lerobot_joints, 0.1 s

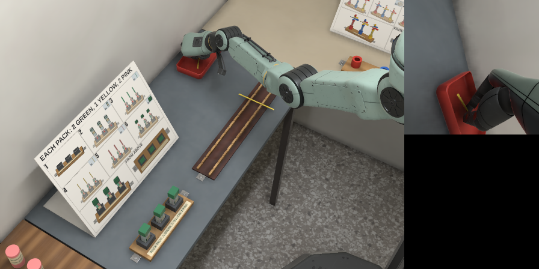R joints 32 44 39 12 -36 -64, 773 -417 24, 13 -54 -83, 97 24 -1, 0, tips 18 42 150, 22 63 151, 8 52 83, -13 49 73. Torso joints 676. Base. Camera 132 928 1449, 26 -57 -78, -90 -43 1
{"j1.pos": 31.7, "j2.pos": 44.2, "j3.pos": 38.7, "j4.pos": 11.8, "j5.pos": -35.8, "j6.pos": -64.0, "grip.pos": 0, "thumb_x.pos": 18.2, "thumb_y.pos": 41.6, "thumb_z.pos": 149.5, "index_x.pos": 22.2, "index_y.pos": 63.0, "index_z.pos": 150.6, "middle_x.pos": 7.9, "middle_y.pos": 52.4, "middle_z.pos": 82.7, "ring_x.pos": -13.5, "ring_y.pos": 49.4, "ring_z.pos": 73.4, "t1.pos": 675.8, "forward.pos": 0.0, "left.pos": 0.0, "turn_left.pos": 0.0}

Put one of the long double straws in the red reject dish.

{"j1.pos": 31.7, "j2.pos": 44.2, "j3.pos": 38.7, "j4.pos": 11.8, "j5.pos": -35.8, "j6.pos": -64.0, "grip.pos": 2, "thumb_x.pos": 19.3, "thumb_y.pos": 38.1, "thumb_z.pos": 148.5, "index_x.pos": 21.2, "index_y.pos": 70.4, "index_z.pos": 151.0, "middle_x.pos": 7.9, "middle_y.pos": 52.4, "middle_z.pos": 83.7, "ring_x.pos": -13.4, "ring_y.pos": 49.4, "ring_z.pos": 74.3, "t1.pos": 675.8, "forward.pos": 0.1, "left.pos": 0.0, "turn_left.pos": 0.0}
